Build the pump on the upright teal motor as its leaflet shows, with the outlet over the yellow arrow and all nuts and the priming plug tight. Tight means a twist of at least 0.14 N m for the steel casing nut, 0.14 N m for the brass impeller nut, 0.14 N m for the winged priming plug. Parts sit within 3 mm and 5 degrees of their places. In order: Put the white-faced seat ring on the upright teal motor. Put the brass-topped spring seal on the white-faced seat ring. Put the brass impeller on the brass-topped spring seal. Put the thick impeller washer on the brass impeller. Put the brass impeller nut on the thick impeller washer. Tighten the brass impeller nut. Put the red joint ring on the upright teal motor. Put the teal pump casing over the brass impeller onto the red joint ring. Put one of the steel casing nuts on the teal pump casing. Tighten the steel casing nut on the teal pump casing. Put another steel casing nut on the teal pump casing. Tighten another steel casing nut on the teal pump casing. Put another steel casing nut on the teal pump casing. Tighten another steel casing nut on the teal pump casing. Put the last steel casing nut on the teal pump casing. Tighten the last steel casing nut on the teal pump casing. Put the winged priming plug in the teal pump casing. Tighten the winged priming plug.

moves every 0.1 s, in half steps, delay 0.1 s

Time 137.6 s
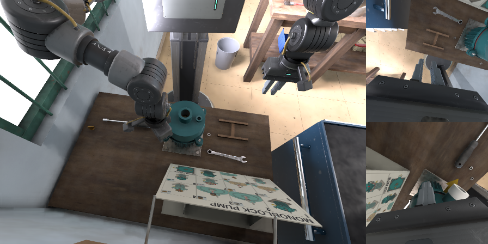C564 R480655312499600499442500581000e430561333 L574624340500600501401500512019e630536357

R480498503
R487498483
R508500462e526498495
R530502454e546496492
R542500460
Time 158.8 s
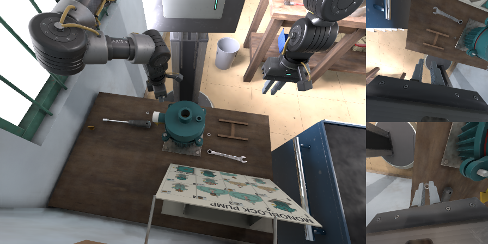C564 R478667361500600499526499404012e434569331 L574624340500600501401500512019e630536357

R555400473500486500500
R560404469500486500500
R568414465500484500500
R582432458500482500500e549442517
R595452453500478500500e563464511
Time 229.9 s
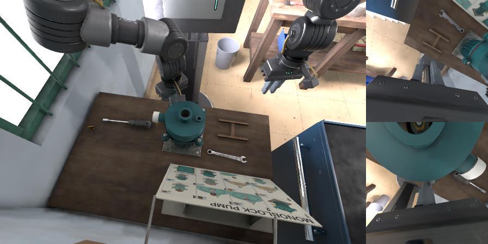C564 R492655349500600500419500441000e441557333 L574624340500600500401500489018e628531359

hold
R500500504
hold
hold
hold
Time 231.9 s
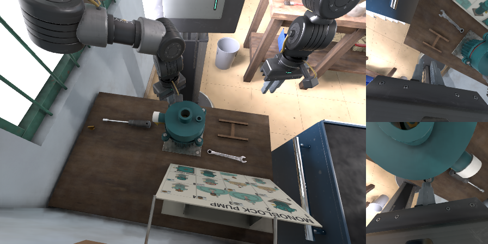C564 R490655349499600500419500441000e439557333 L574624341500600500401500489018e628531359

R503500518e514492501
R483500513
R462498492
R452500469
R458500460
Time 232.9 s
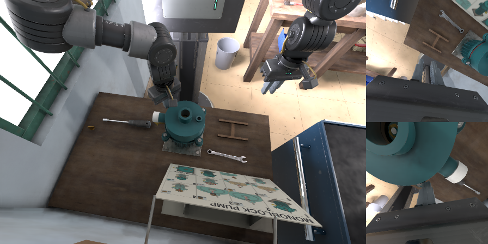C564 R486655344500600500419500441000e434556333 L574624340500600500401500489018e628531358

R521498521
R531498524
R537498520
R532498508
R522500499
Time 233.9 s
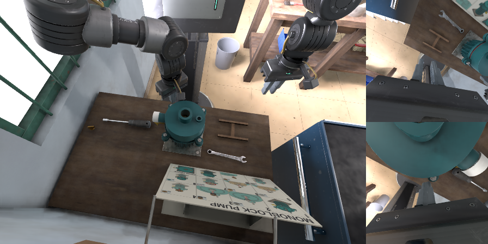C564 R491655350500600500419500441000e441557332 L574625340500600500401500489018e628531358

R473500477
R493502480
R509500484
R518500497
R520498505
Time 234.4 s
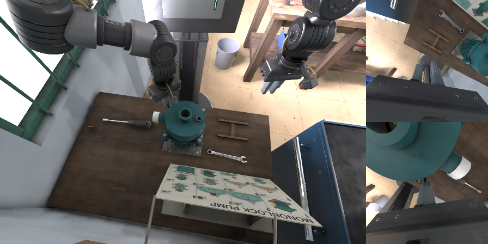C564 R486655346500600500419500441000e434557333 L574624340500600500401500489018e628531358

R523498511
R529498512
R530500506
R524500499
R518500493
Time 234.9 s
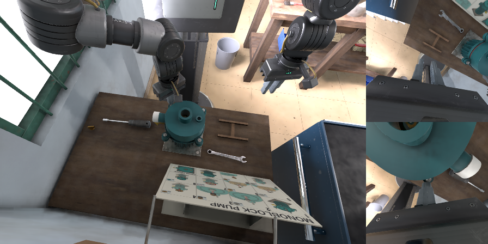C564 R490655349499600501419500441000e439557332 L574624340500600500401500489018e628531358

Re510492503
hold
hold
R496498500
hold
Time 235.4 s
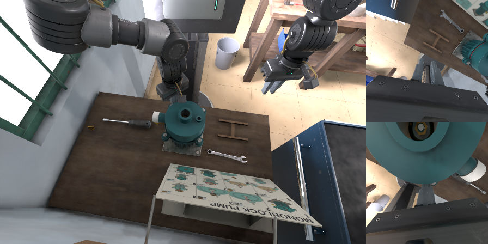C564 R492655348500600500419500441000e441557332 L574625340500600500401500488018e628531359

R498498508
R499498520
R489500521
R472500507
R463500488
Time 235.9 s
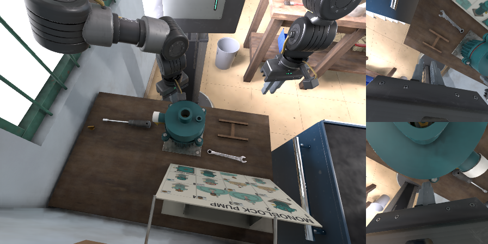C564 R492655350500600500419500441000e442556332 L574624340500600500401500489018e628531359

R463500476
R479500475
R497500478
R513500489
R518500501
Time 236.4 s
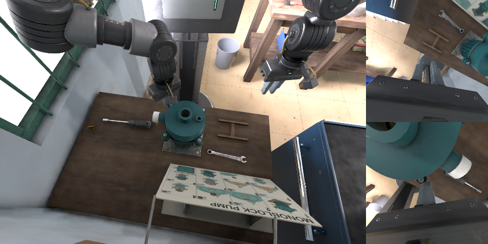C564 R486655346500600500419500441000e434557333 L574624340500600500401500489018e628531359

R524500509
R529500516
R535500516
R539500514
R542500510
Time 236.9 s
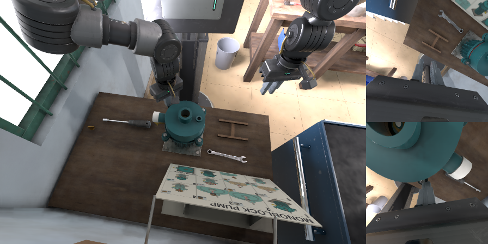C564 R487655347498600500419498442000e438556333 L573624340500600500401500489018e628531358

R530498498
hold
hold
hold
R510500507498500496519
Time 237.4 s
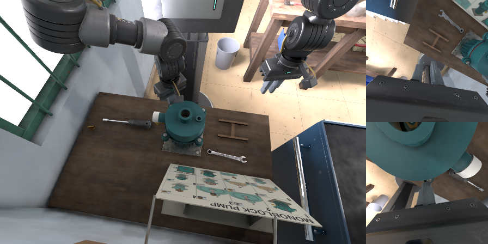C564 R489655348498600501419499442000e441557333 L573624340500600500401500489018e628531359

R499500512
R487500509
R476500499500496498500
R483500489500484498500
R497500484500472498500
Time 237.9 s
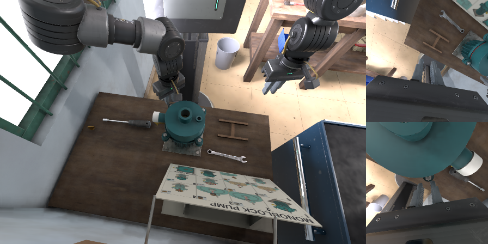C564 R488655349499600500419499441019e438557333 L575625340499600500401499488018e628531359

R509500480500464498500 L498500500
R513500481500460500500e508492500
R511500485500460500500
R506500492500460500500 L502500500
R502500496500460500500
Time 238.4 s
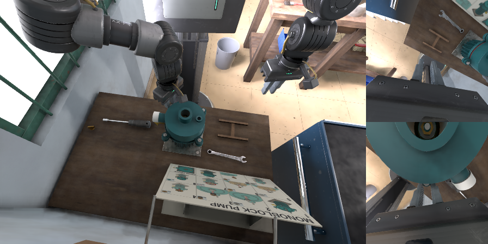C564 R489655345500600500439500421019e437556333 L574625340499600500401499489018e628531358

R500500498500462500500
R500498498500476500500
hold
hold
R500500500
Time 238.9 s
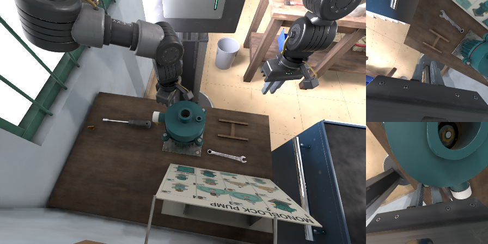C564 R489655345500600500459500409019e438556333 L574625340500600500401500489018e628531358

hold
R500500500500500500481
hold
hold
hold
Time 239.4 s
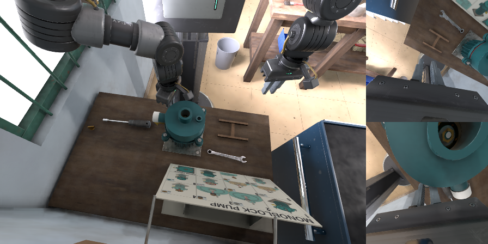C564 R489655345500600500459500409014e438556333 L574625340500600500401500489018e628531358

R500500500500508500500
R500500500500522500500
R500500502498534500500
R500500502500540500500
R500500502500536500500
R502500500500526500500
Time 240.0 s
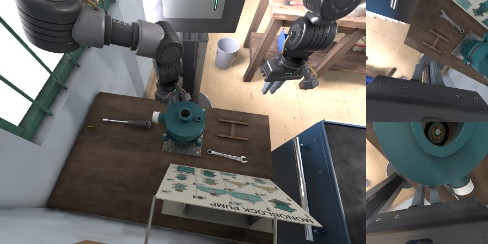C564 R489655345500600500444500417014e438556333 L574625340500600500401500489018e628531358

R502500500500518500500
R500500500500514500500
R500500500500514500500
R500500500500512500500
R500500500500518500500
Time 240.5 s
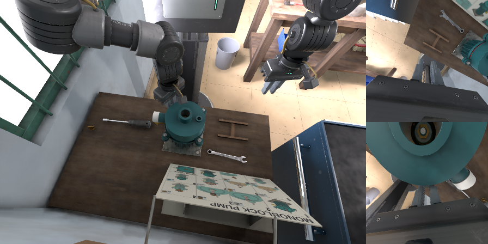C564 R489655345500600500431500428014e437557333 L574625340500600500401500489018e628531358

R500500502500528500500
R500500502498536500500e502496500
R502500502500538500500
R502500500500538500500
R502500500500538500500
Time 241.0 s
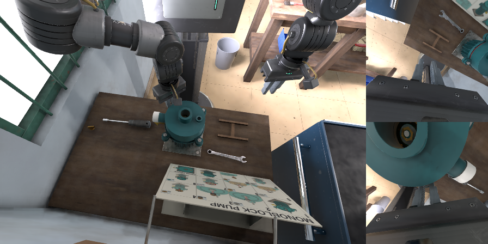C564 R490655345500600500416500446013e438557333 L574625340500600500401500489018e628531358

R502500500500540500500
R502500502500540500500
R502500502500536500500
R500500500500498500500
hold
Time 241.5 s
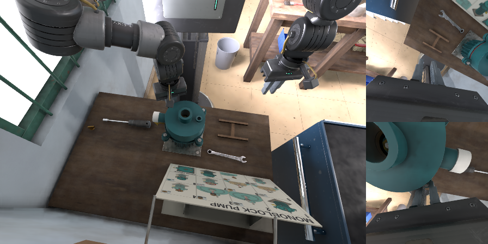C564 R490655345500600500403500474012e438558332 L574625340500600500401500489018e628531358

R500500500500486500500
hold
hold
R500500500500500500500
R500500500500504500500
R500500500500506500500
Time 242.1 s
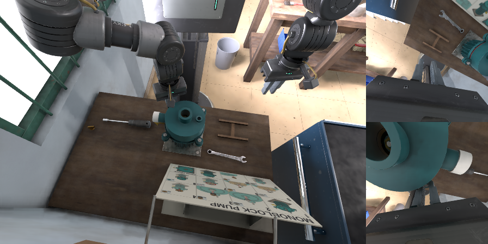C564 R490655345500600500405500468012e437558332 L574625340500600500401500489018e628531358

R500500500500508500500
hold
hold
hold
R500500500500504500500
R500500500500506500500
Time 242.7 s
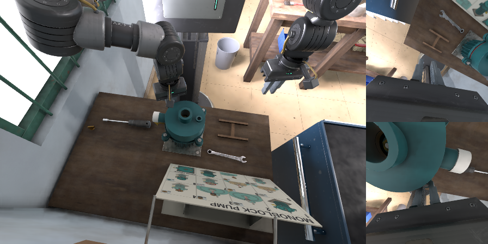C564 R490655345500600500404500471012e437558332 L574625340500600500401500489018e628531358

R500500500500508500500
R500500500500508500500
hold
hold
R500500500500502500514
R500500500500502500506
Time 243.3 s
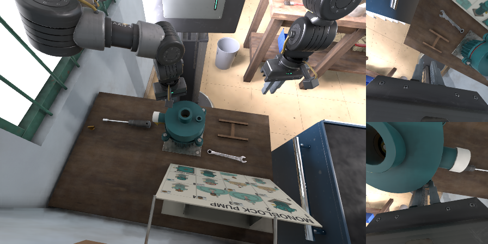C564 R490655345500600500403500475012e437558332 L574625340500600500401500489018e628531358

hold
hold
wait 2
R500498502
R500492502
R498484502
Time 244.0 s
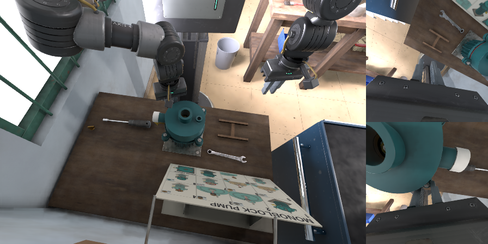C564 R490655345500600500403500476018e437558332 L574625340500600500401500489018e628531358

R496474504
R496470506
R496476506
hold
hold
